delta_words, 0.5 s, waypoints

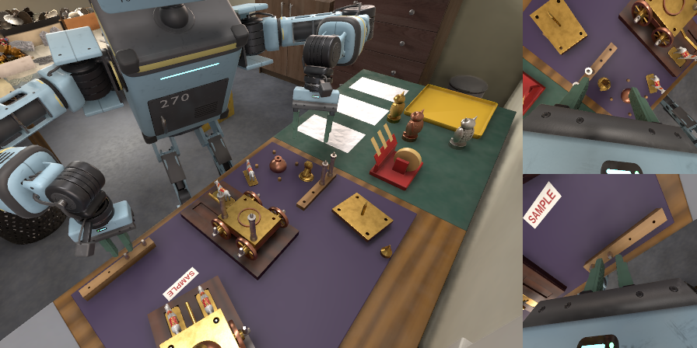R -342 567 343, 1 100 0, -91 0 -41, 22. L 117 460 611, -9 94 -33, -98 -2 21, 72. Base. Camera 1399, -2 70 71, 100 3 0

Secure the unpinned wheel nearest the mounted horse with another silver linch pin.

R right 0 L right 32 up 4 away 23 tipaway 5 ccw 6 tipright 2 B500500500
